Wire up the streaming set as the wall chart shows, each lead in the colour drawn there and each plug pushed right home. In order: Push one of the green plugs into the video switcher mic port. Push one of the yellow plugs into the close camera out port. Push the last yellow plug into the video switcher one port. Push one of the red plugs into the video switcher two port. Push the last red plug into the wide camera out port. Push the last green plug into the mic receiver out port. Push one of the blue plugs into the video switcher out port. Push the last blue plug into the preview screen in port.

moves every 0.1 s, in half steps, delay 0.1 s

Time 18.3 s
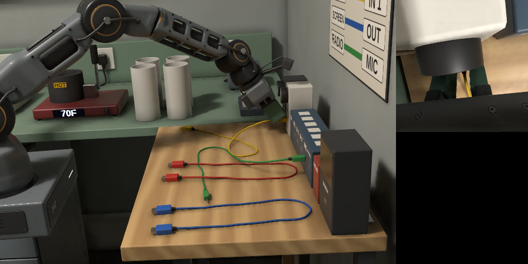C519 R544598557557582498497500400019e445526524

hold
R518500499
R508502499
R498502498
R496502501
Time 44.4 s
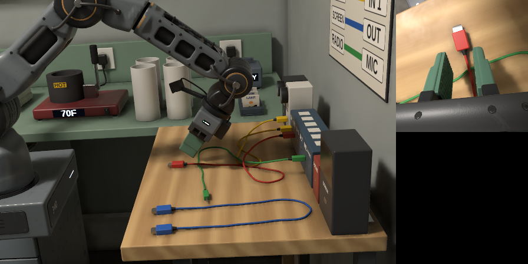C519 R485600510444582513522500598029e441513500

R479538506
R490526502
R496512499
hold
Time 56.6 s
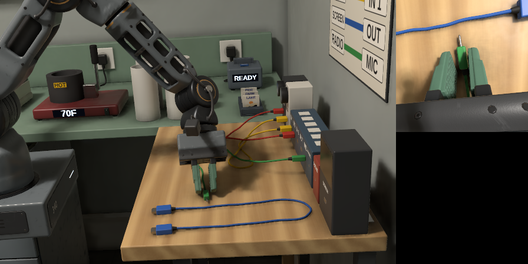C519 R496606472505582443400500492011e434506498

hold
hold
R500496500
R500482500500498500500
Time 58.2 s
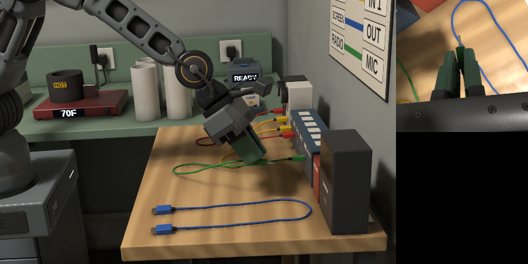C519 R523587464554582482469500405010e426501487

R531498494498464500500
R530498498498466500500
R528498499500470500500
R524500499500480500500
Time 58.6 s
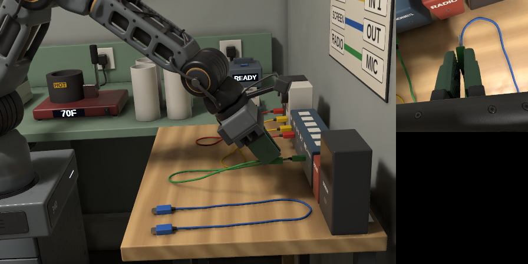C519 R529587463557582496493500400010e430504484

R522500500500490498500
R514500501500496498500
hold
hold
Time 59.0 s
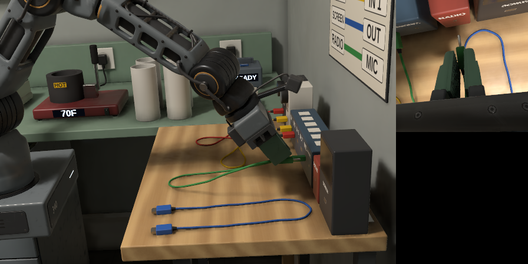C519 R532587463558582498498500400010e432506483

hold
R502514502
R507530505
R513542506
R516544507500498500500
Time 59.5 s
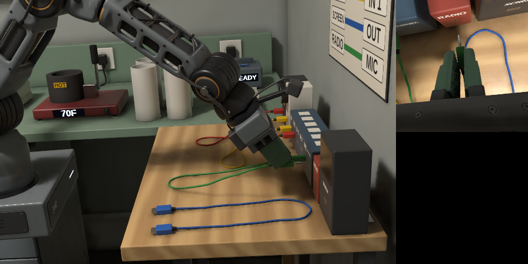C519 R534591463558582498497500400010e435508483

R517536505
R517524503
R516510501
R514504499
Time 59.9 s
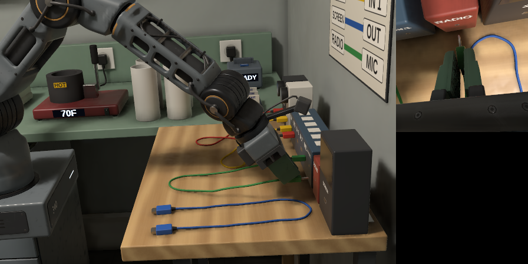C519 R537598464557582499498500400010e439513482

R512500500
R512500500
R514500499
R516500499
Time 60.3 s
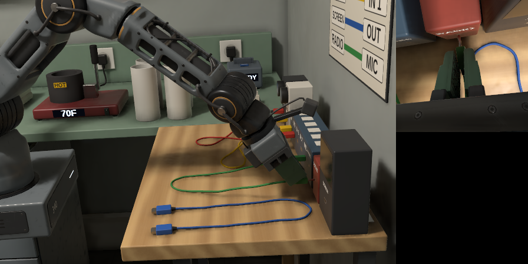C519 R540598464557582499498500400010e441515482

R516500499
R518500499
R518500499
R522500500
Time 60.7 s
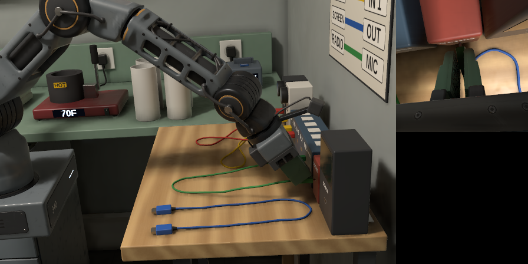C519 R542598464556583499499500400010e442516482

R520500500
R514500499
R515500501
hold
R513500502
R506500501
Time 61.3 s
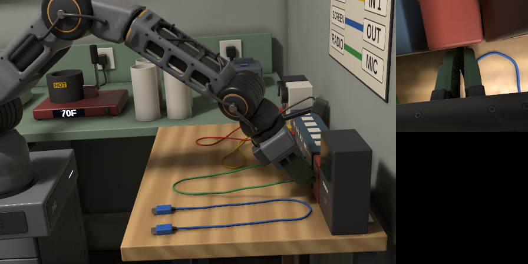C519 R543598464556583499498500400010e443517482

R498500500
R496500501
hold
R496500501
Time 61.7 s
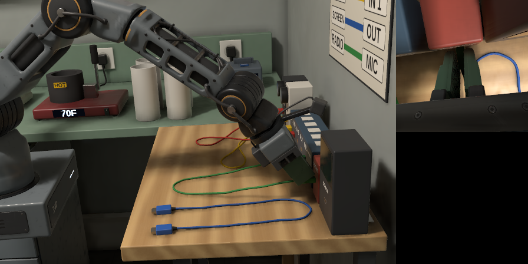C519 R543598464558582499498500400010e442516482

hold
R500500500500500500500
hold
hold
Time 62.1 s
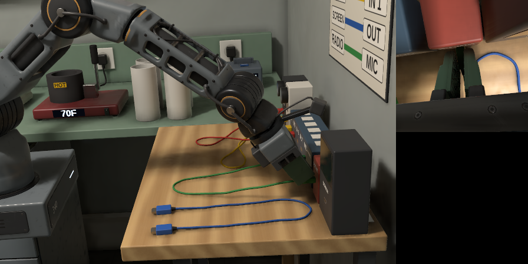C519 R543598464558582499498500400010e442516482

hold
R498500500500500500510
hold
hold
hold
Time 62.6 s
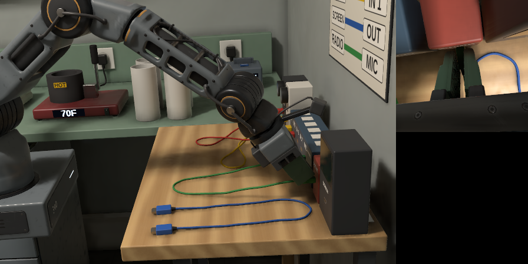C519 R543598464558582499498500400018e442516482

R500498500
R490488500
R476476501500500502500
R465470496500512502500
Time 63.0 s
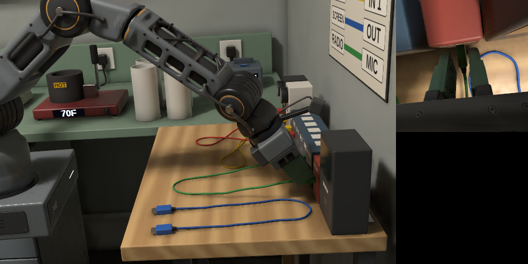C519 R541596464558582499498500400020e440513482

R458472494500526500508
R462478495500534500500
R469484496500538500500
R475490495500542500500
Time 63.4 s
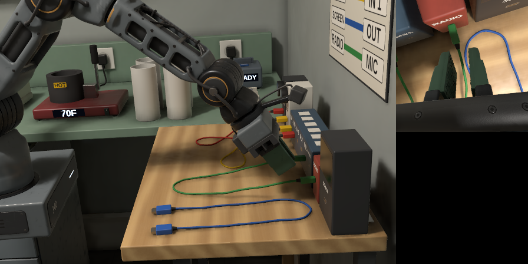C519 R533591463556582487478500402020e433507486

R472492493502544500500
R468494492502550500500
R464494491500556500500
R455496490500568502500
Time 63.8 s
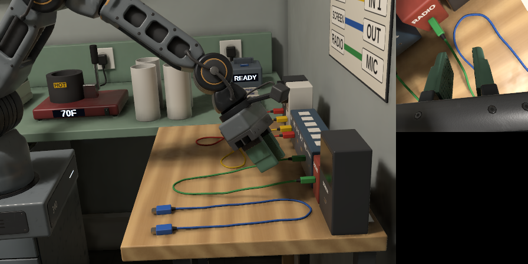C519 R526589462548582469446500416028e431504489

R449496487500578500500
R443498488500586500500
R439500489500592500500
R439502491500594500500
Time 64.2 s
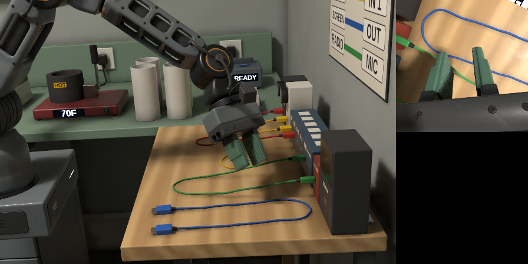C519 R513588459518582446405500469028e432504492

R438504493500596502500
R438508495500596502500
R442510497500596500500
R445512498502596500500
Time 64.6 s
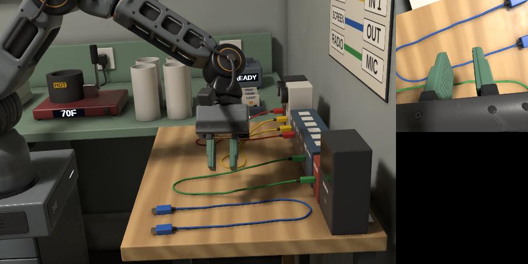C519 R500590457478582447408501539028e437509491

R447514502502596502500
R454514503500594502500
R460516504500592500500
R466518504500584500500
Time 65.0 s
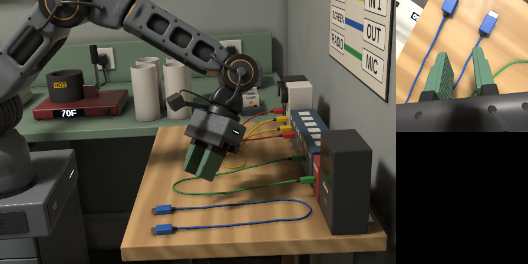C519 R490593458449582475456500590028e441514485

R474518505500570500500
R485518505500546500500
R488518502502520500500
R492514501502506500500
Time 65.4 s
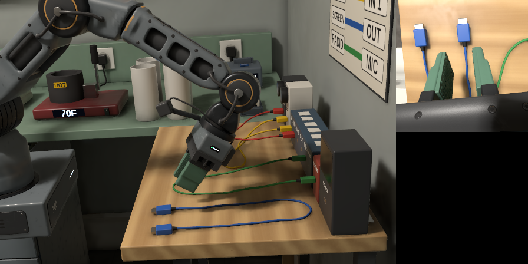C519 R486596459443582494491500600028e442516480

R498506500500502500500
hold
hold
R487506498
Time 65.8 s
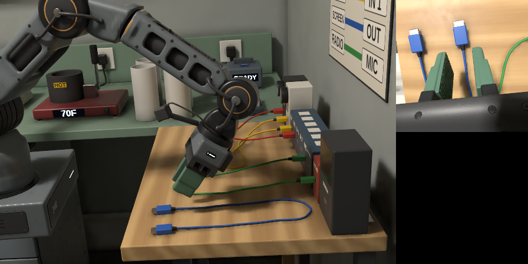C519 R485597459443582496492500600028e442516480

R473516497
R466530494
R469542496
R479538498
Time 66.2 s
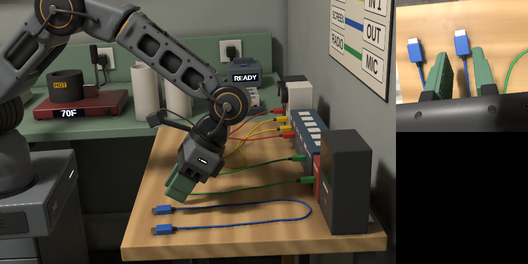C519 R479604458443582496492500600028e440515480

R492524500
R498510498
hold
R500504500
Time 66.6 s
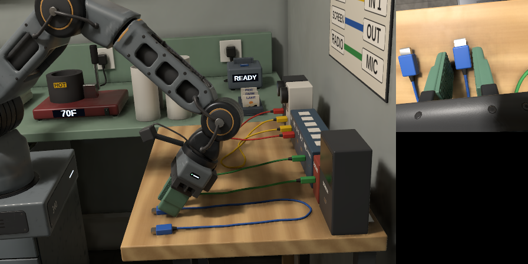C519 R478606458443582495492500600027e441515479

hold
hold
R498502500
R498500500500500500473
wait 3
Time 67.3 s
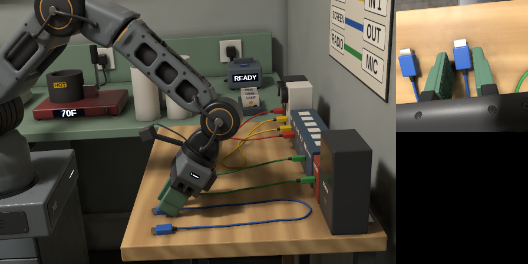C519 R477606458443582495492501600022e440515479

hold
hold
R500496500
R500482500500498500500
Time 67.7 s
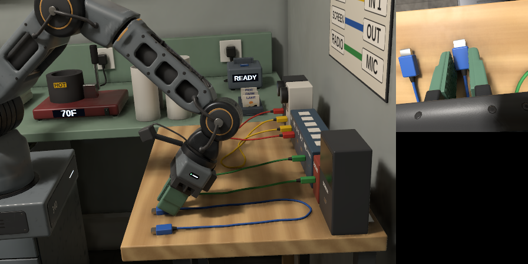C519 R477606458443582495492500600019e440515479

R504468501500488500500
R514458508500460500500
R523456516500430500500
R533460526500414500500
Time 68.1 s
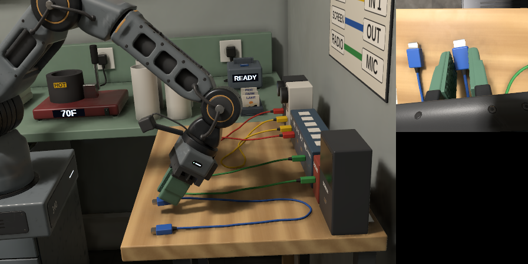C519 R480598460447582479463500593019e437510485

R545466532500408500500
R553474541500408500500
R558480546500410500500
R562482549500408500500
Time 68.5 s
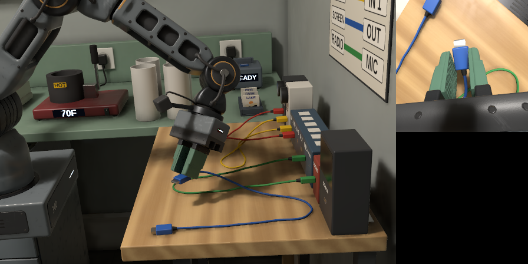C519 R489592467468582452417500555019e433506495

R565484555500408500500
R568486556500408498500
R568490558500408498500
R568490560500408500500
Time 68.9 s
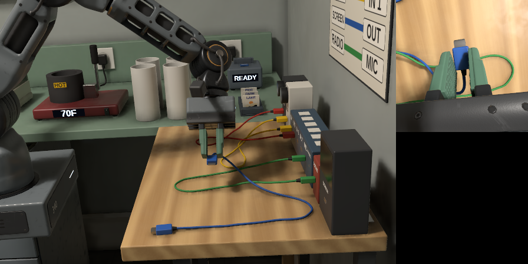C519 R506589481512582444402500479019e429502501

R568492560502410500500
R568494558502410500500
R563496553502410500500
R556496546502416500500
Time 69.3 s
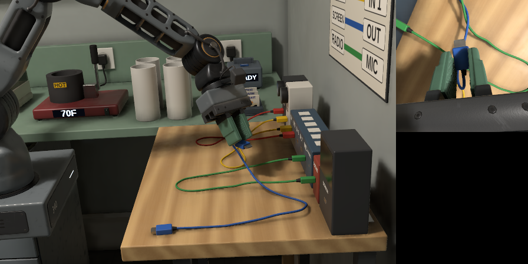C519 R519588492541582461432499427019e427501502

R550496539502426498500
R540498529502438498500
R532500520500448500500
R525500512500460500500
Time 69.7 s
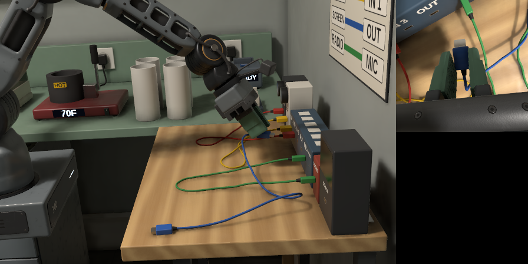C519 R528587501556582488478500402019e429502500

R520500508500470500500
R517498505500482500500
R517500503500492500500
R513502502500496500500
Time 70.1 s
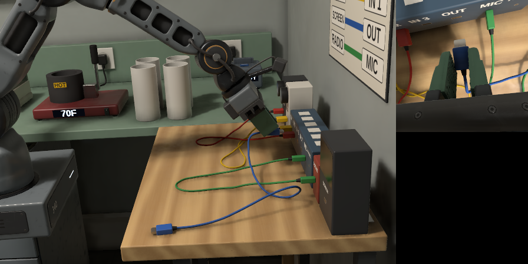C519 R533587503557582498497500400019e431504499

hold
hold
hold
hold
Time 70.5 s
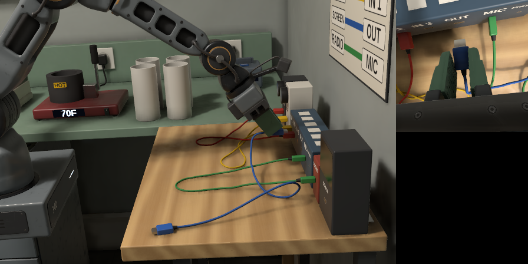C519 R534587503557582499498500400019e432504499

R504514501
R508530500
R512540500
R516542499500500498500
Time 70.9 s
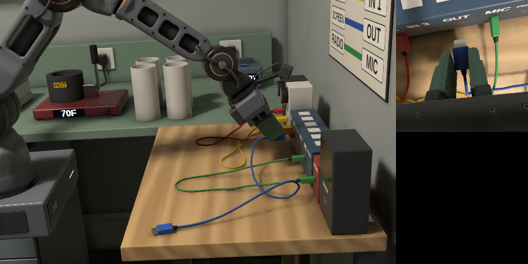C519 R536592503557582499498500400019e435507499

R518534501
R520522500
R516512501
R514504499
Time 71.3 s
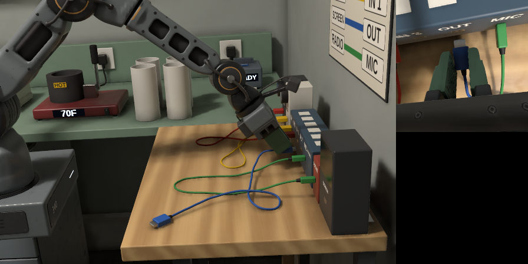C519 R540598503558582499498500400019e440512499

R514500499
R516498499
R514500499
R516500499
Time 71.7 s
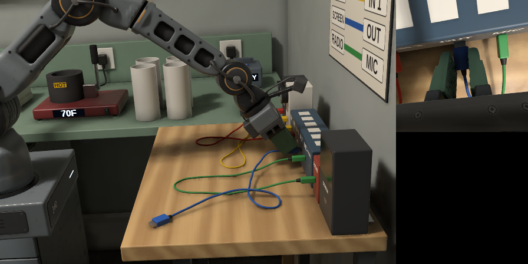C519 R542598503557582499498500400019e442513499

R522500498
R524502499
R522502500
hold
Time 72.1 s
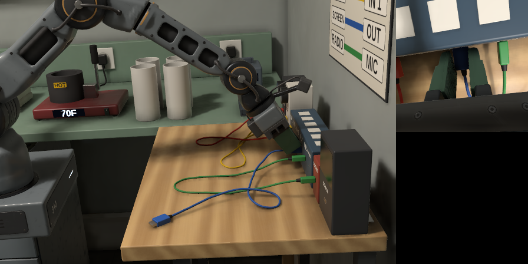C519 R544598503556583499498500400019e443515499

hold
R506502499
R498502500
R496500499
hold
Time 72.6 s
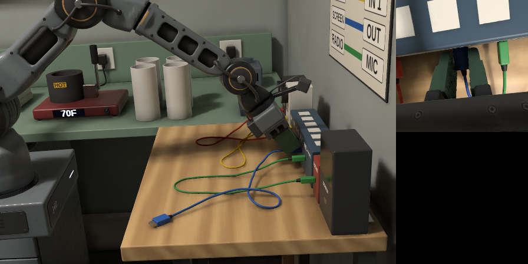C519 R544598503558581499498500400019e442514499

hold
R500500500
hold
hold
hold
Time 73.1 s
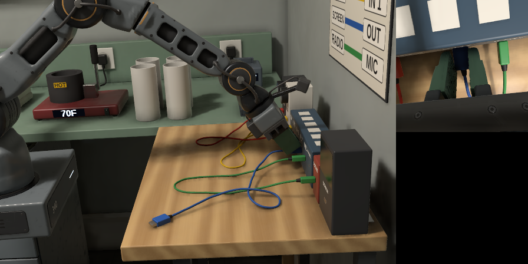C519 R544598503558581499498500400019e442514499

R500500500500500500510
hold
hold
hold
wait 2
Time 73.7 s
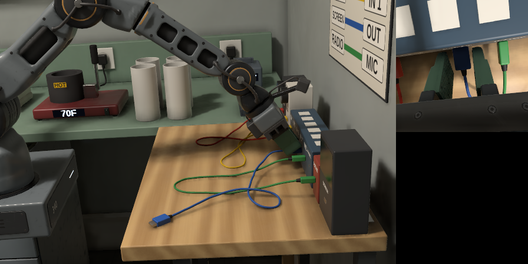C519 R544598503558582499498500400029e442514499

R494494499
R483482497
R470472493500504500500
R458472483500516500500
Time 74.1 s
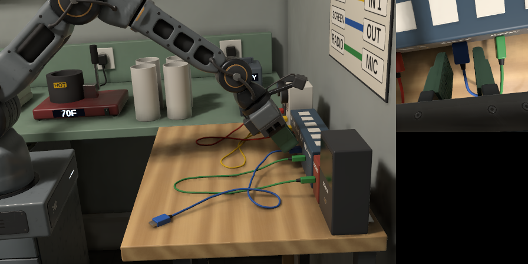C519 R539594502558581497496500400029e439510499

R454474474500528500500
R455478468500540500500
R456486463500550502500
R449490455500560502500
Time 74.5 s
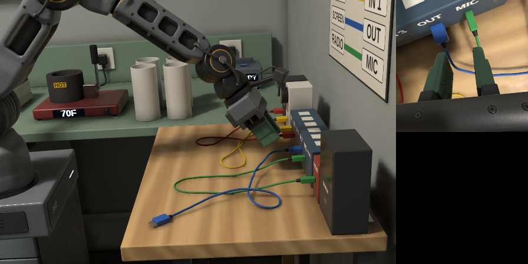C519 R530590495555582482469500405029e432504499

R441492444500570500500
R435492437500578500500
R430496432500586500500
R425500429500590500500
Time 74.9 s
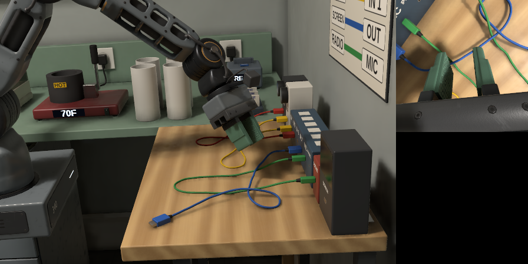C519 R516588482537582455423500437029e427501499

R425504429500590502500
R426506433500590502500
R429508436500592500500
R432512440502592500500
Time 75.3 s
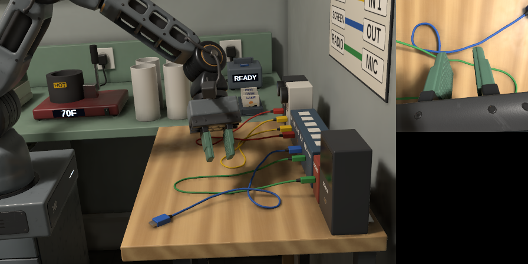C519 R498590465496582442400501508029e429502496

R435516445502592502500
R440518452500590502500
R448520461500586502500
R462520473500574500500
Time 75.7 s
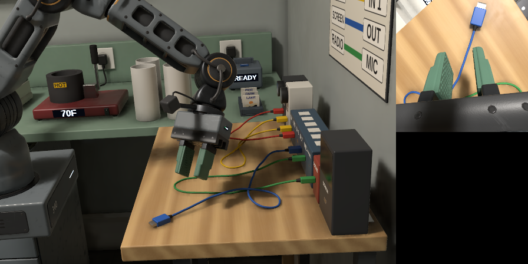C519 R487593456464582455422500562029e434507489

R474520482500556500500
R484520489500530500500
R489516494500512500500
R496508499
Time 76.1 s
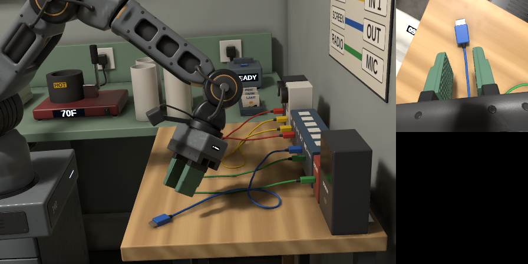C519 R483597454454582466442500581029e437510485

hold
hold
R488508490
R478516482
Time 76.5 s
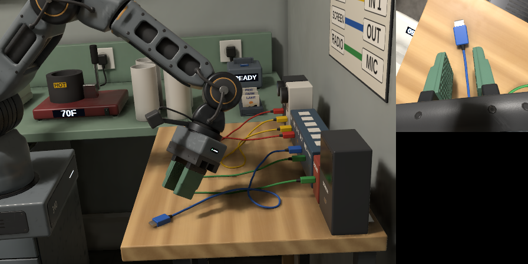C519 R482598453454582466442500581029e437510485

R474530479
R476542482
R483538487
R493524493
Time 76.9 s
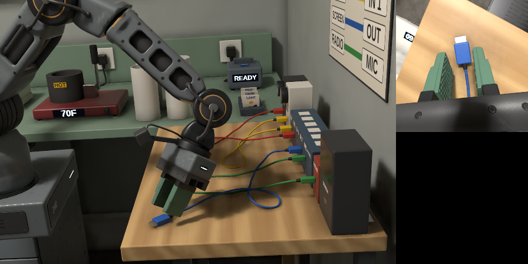C519 R477605449453582466442500581029e437511482

R498510498
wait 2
R500502500
R500500500500500502471
hold
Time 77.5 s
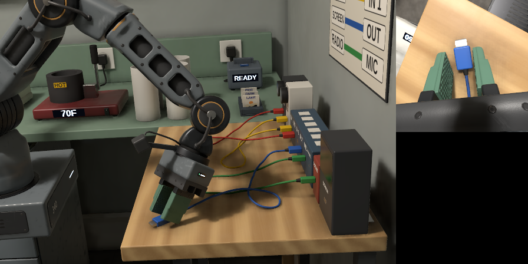C519 R477606449453582466442500581029e438511482

hold
hold
hold
hold
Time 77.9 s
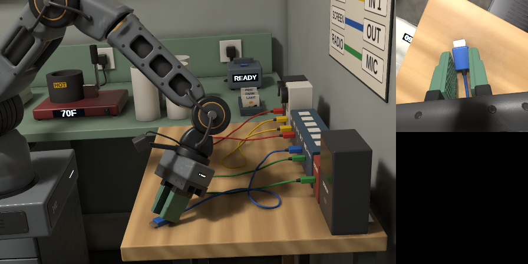C519 R477606449453582466442500581019e438511482

R502498500
R502484500500498500500
R504466499500490500500
R517454495500462500500
R533452490500432500500
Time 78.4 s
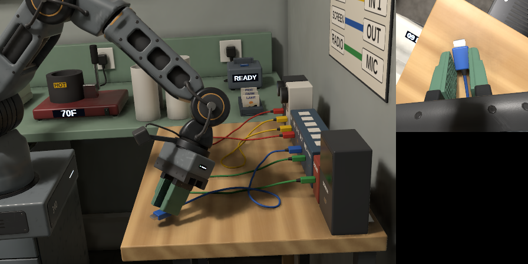C519 R480599448461582458426500568019e435508484

R546456485500416500500
R556462485500410500500
R566472485500410498500
R570478485500410498500
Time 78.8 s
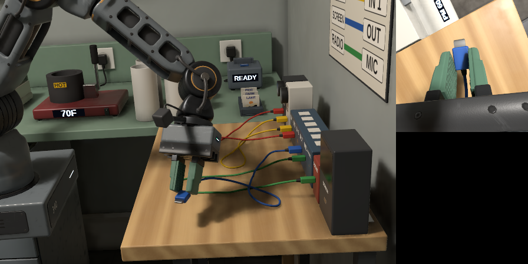C519 R491592445491582443401500515019e428502487

R575482486498410500500
R575484488498412500500
R573488490500416498500
R570490491502420498500
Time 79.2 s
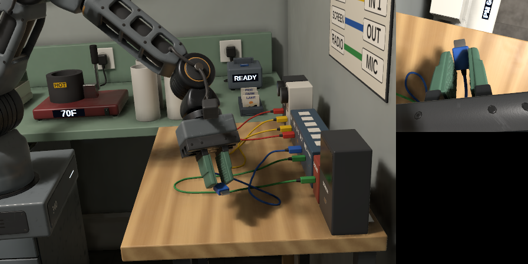C519 R509588442532582452417499444019e425501486

R560492493502432498500
R550494495500442498500
R542496496500450498500
R536498497500456500500
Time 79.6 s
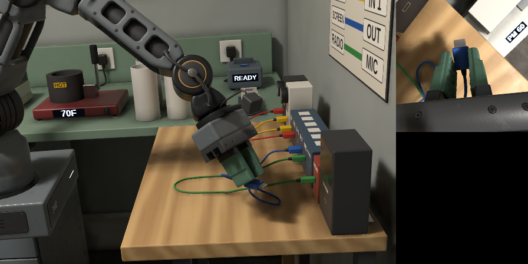C519 R520587442550581470447500415019e426502481

R530498498500462500500
R526498499500462500500
R529498501500460500500
R531498500500458498500
